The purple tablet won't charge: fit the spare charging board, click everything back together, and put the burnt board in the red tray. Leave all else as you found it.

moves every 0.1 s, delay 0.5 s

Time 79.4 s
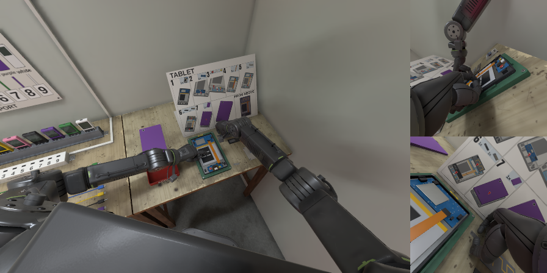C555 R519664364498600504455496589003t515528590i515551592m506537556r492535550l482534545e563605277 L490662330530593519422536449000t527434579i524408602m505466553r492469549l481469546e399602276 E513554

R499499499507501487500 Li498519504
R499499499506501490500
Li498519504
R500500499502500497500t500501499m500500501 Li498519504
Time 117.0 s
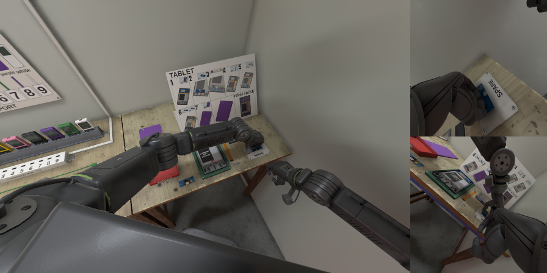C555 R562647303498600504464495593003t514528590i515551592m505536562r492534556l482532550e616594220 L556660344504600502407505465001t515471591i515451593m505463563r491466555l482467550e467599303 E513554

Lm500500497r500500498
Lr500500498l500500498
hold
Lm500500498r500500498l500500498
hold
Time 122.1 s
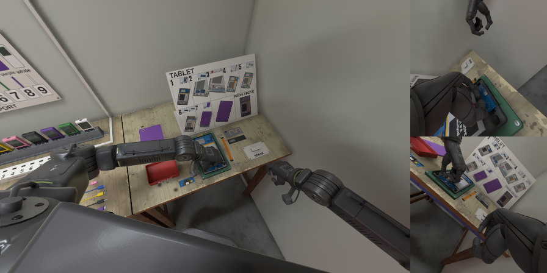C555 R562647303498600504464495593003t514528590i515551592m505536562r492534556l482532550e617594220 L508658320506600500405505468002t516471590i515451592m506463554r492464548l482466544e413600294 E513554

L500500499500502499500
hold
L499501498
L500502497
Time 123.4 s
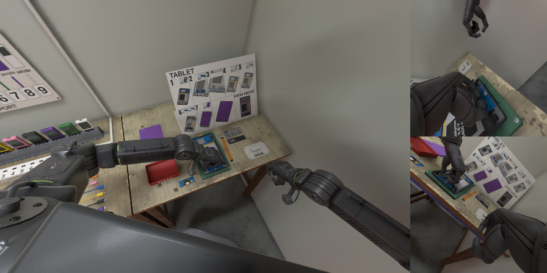C555 R562647303498600504464495593003t514528590i515551592m505536562r492534556l482532550e617594220 L509659320507600499404507474002t516471590i515451592m506463554r492464548l482466544e414599295 E513554

Lt500493497i501507497
Lt500498499i500502499
Lt500501500i500499500m500500501
Lt500502500i500498500
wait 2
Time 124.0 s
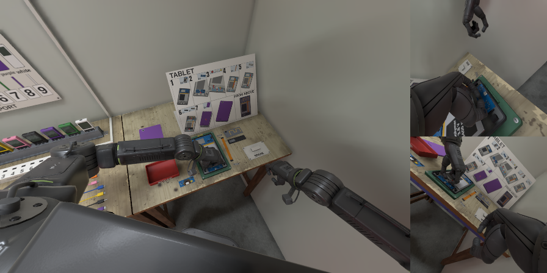C555 R562647303498600504464495593003t514528590i515551592m505536562r492534556l482532550e617594220 L509659320507600499404507474002t515471590i516451592m506462553r491464547l482465543e414599295 E513554

Lt500502501
Lt500503501
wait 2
Lt500503501
Lt499498501i500505499m500501509r501502508l501502507
Lt499496501i500506499
Li501506500l500502506
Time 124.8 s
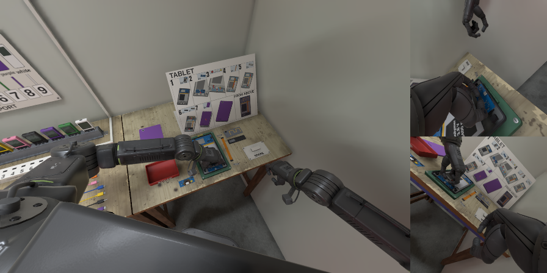C555 R562647303498600504464495593003t514528590i515551592m505536562r492534556l482532550e617594220 L509659320507600499404506474004t515472590i515449592m506462554r491464547l482465543e414599295 E513554

Lt500501500i500502499
Lt500497498i501505497m500500499r499500500
Li501505496m500500497r500500498l500500498
L499501499
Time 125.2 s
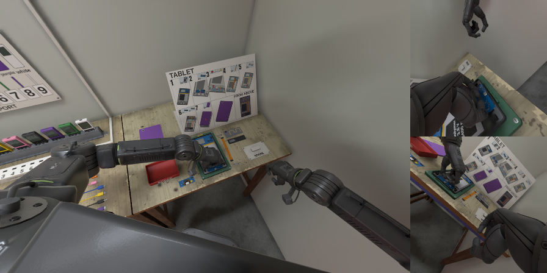C555 R562647303498600504464495593003t514528590i515551592m505536562r492534556l482532550e617594220 L509659320507600499404506474002t515472590i515451592m506463558r492466551l482466546e414599295 E513554

Lt500496498m500500497r500500497
Lt500495498i501506497m500500497l501499498
hold
Lt500494497i501507496m500500497r500500498l501499498
hold
Lt501492496i502509495m500500497r500500498l500500498
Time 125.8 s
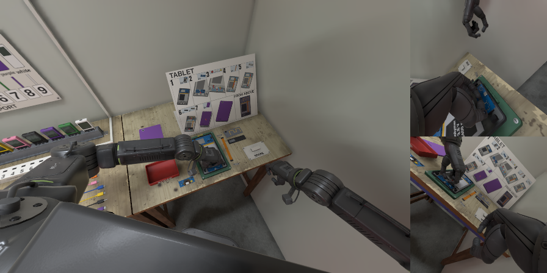C555 R562647303498600504464495593003t514528590i515551592m505536562r492534556l482532550e617594220 L509659320507600499404506474002t515472590i515451592m506463559r492466553l482467548e414599295 E513554

hold
Lr500499498l500500498
Lm500499499
hold
L499498499500498500500
L499494498500496499500m500500499r500499499l500499499
L499493499500496498500
L499494499
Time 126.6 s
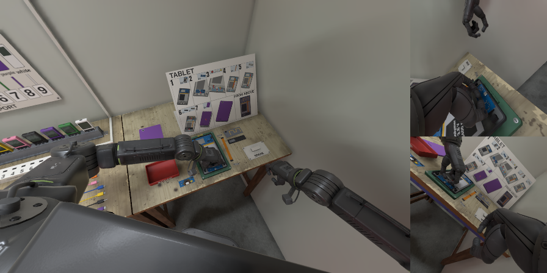C555 R562647303498600504464495593003t514528590i515551592m505536562r492534556l482532550e617594220 L509659320507600499404506474002t515472590i516452592m506463554r492466549l482466544e414599295 E513554

hold
L500499499500499500500r499499499
hold
hold
hold
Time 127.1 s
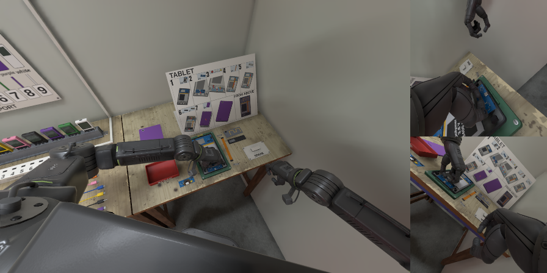C555 R562647303498600504464495593003t514528590i515551592m505536562r492534556l482532550e617594220 L509658320508600499405507470002t515472590i516452592m506463553r492465548l482465543e413599294 E513554

hold
hold
L499500500499500500500
L499500500498500500500
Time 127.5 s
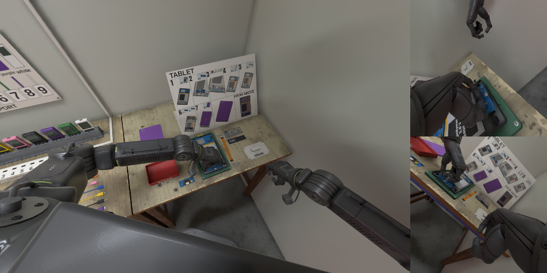C555 R562647303498600504464495593003t514528590i515551592m505536562r492534556l482532550e617594220 L509657320508600499405508469002t515472590i516452592m506463553r491464547l482465543e413599294 E513554

L500500500498499499500
L500500500497499499500
L500500500497499499500
L499500500497499499500e501496505
L499500500497499499500
L499500500497499499500
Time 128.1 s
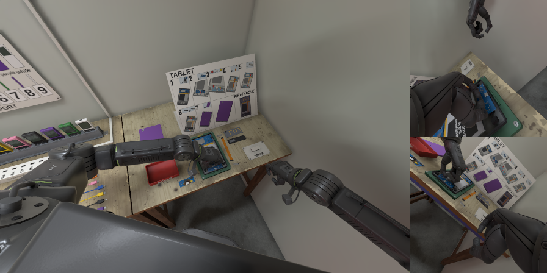C555 R562647303498600504464495593003t514528590i515551592m505536562r492534556l482532550e617594220 L509657320508600498405507469002t515472590i516452592m506463553r491464547l482465543e413599294 E513554

L500500500497499499500
L500500500497499499500
L500500500496499499500
hold
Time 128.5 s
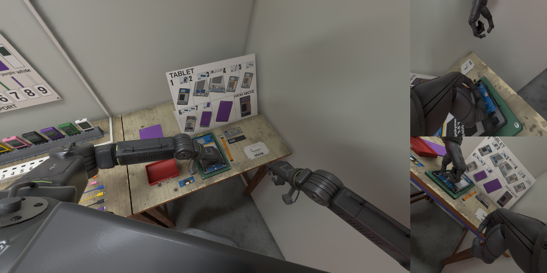C555 R562647303498600504464495593003t514528590i515551592m505536562r492534556l482532550e617594220 L509657320510599494406507468002t515472590i516452592m506463553r491464547l482465543e413598295 E513554

L500500500497499499500
L500501500497499499500
L499501500496499499500
hold
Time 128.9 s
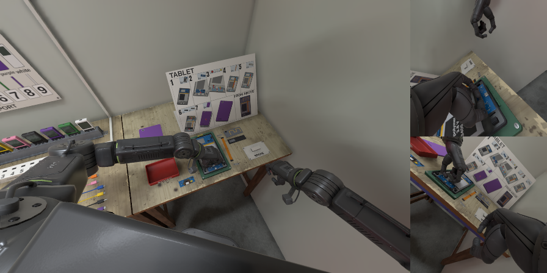C555 R562647303498600504464495593003t514528590i515551592m505536562r492534556l482532550e617594220 L509658320511599491406507466002t515472590i516452592m506463553r491464547l482465543e413598296 E513554

L499500500
L500500500499500500500
L500501498
L500502497
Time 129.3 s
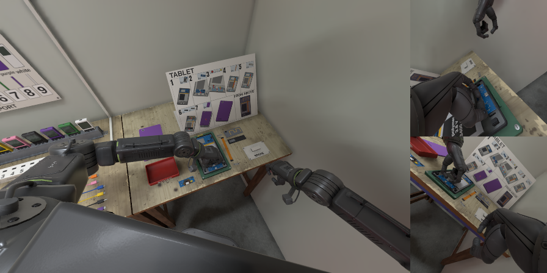C555 R562647303498600504464495593003t514528590i515551592m505536562r492534556l482532550e617594220 L509658320512598487407507465002t515472590i516452592m506463553r491464547l482465543e413597296 E513554

L500502497
L500502497
hold
hold
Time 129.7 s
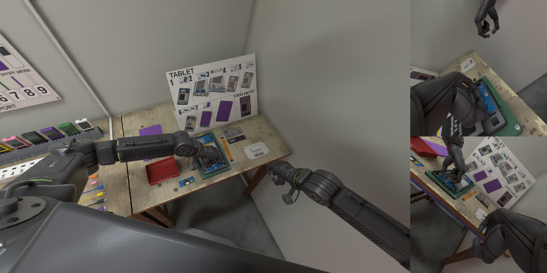C555 R562647303498600504464495593003t514528590i515551592m505536562r492534556l482532550e617594220 L509658320512598485407506465002t515472590i516452592m506463553r491464547l482465543e414597297 E513554

hold
Lt501493497i500506497
Lt500498499i500502499
Lt500501500i500499500
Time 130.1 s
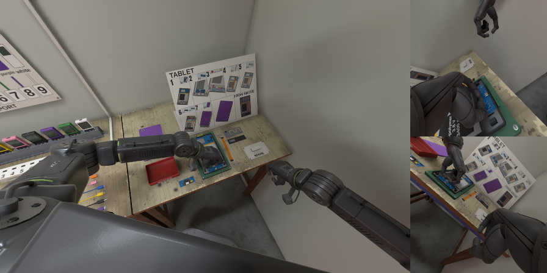C555 R562647303498600504464495593003t514528590i515551592m505536562r492534556l482532550e617594220 L509659320512598484407506465002t515472590i516452592m506463553r491464547l482465543e414598296 E513554

Lt500502500
Li500498500
Lt500502500i500498500
Li500498500
hold
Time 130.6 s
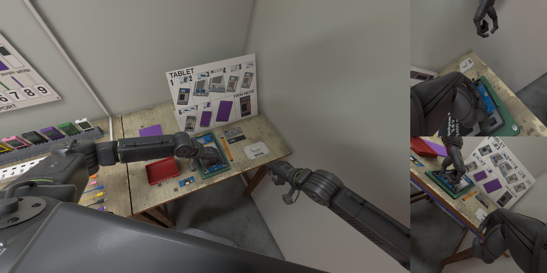C555 R562647303498600504464495593003t514528590i515551592m505536562r492534556l482532550e617594220 L509659320512598484407506465003t515472590i515452592m506463553r491464547l482465543e414598296 E513554

hold
hold
L499494499
L496489497501500500500
L484486490503499501500t500499501i500499500m500501503r500500501l500501502
